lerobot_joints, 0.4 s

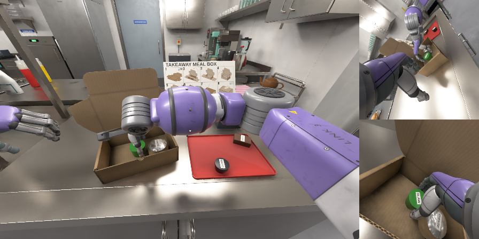R joints 119 20 -91 104 53 -79 76, 536 51 933, 0 0 -100, 98 21 0, 65, tips 15 6 125, 21 86 126, 4 87 126, -13 87 122. L joints 98 76 -48 101 119 -72 -61, 497 290 1050, 32 -10 -94, -17 97 -16, 75, tips 15 -2 125, 21 -92 126, 4 -92 126, -12 -92 122. Torso joints 377. Base. Head -14 34. Camera 188 -22 1274, 80 -20 -56, -25 -97 0
{"right_j1.pos": 119.1, "right_j2.pos": 19.6, "right_j3.pos": -90.6, "right_j4.pos": 103.8, "right_j5.pos": 52.9, "right_j6.pos": -78.8, "right_j7.pos": 76.2, "right_grip.pos": 68, "right_thumb_x.pos": 14.9, "right_thumb_y.pos": 6.2, "right_thumb_z.pos": 124.6, "right_index_x.pos": 21.2, "right_index_y.pos": 86.3, "right_index_z.pos": 125.6, "right_middle_x.pos": 3.6, "right_middle_y.pos": 86.6, "right_middle_z.pos": 125.6, "right_ring_x.pos": -12.7, "right_ring_y.pos": 87.0, "right_ring_z.pos": 122.0, "left_j1.pos": 98.0, "left_j2.pos": 76.1, "left_j3.pos": -48.1, "left_j4.pos": 101.0, "left_j5.pos": 118.6, "left_j6.pos": -71.9, "left_j7.pos": -61.3, "left_grip.pos": 78, "left_thumb_x.pos": 14.9, "left_thumb_y.pos": -1.9, "left_thumb_z.pos": 124.5, "left_index_x.pos": 21.5, "left_index_y.pos": -91.6, "left_index_z.pos": 125.9, "left_middle_x.pos": 3.6, "left_middle_y.pos": -91.8, "left_middle_z.pos": 125.6, "left_ring_x.pos": -12.3, "left_ring_y.pos": -92.3, "left_ring_z.pos": 121.7, "t1.pos": 376.8, "forward.pos": 0.0, "left.pos": 0.0, "turn_left.pos": 0.0, "pan.pos": -14.3, "tilt.pos": 34.3}

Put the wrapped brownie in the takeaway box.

{"right_j1.pos": 125.5, "right_j2.pos": 26.2, "right_j3.pos": -84.9, "right_j4.pos": 110.1, "right_j5.pos": 61.3, "right_j6.pos": -84.9, "right_j7.pos": 74.6, "right_grip.pos": 68, "right_thumb_x.pos": 14.5, "right_thumb_y.pos": 6.2, "right_thumb_z.pos": 124.6, "right_index_x.pos": 21.1, "right_index_y.pos": 86.5, "right_index_z.pos": 125.6, "right_middle_x.pos": 3.6, "right_middle_y.pos": 87.1, "right_middle_z.pos": 125.6, "right_ring_x.pos": -12.7, "right_ring_y.pos": 86.4, "right_ring_z.pos": 121.9, "left_j1.pos": 97.6, "left_j2.pos": 76.2, "left_j3.pos": -48.4, "left_j4.pos": 101.1, "left_j5.pos": 118.5, "left_j6.pos": -71.5, "left_j7.pos": -61.5, "left_grip.pos": 78, "left_thumb_x.pos": 15.0, "left_thumb_y.pos": -1.4, "left_thumb_z.pos": 124.4, "left_index_x.pos": 21.4, "left_index_y.pos": -91.8, "left_index_z.pos": 125.9, "left_middle_x.pos": 3.7, "left_middle_y.pos": -91.9, "left_middle_z.pos": 125.6, "left_ring_x.pos": -12.3, "left_ring_y.pos": -92.5, "left_ring_z.pos": 121.7, "t1.pos": 379.6, "forward.pos": 0.0, "left.pos": 0.0, "turn_left.pos": 0.0, "pan.pos": -14.2, "tilt.pos": 34.3}
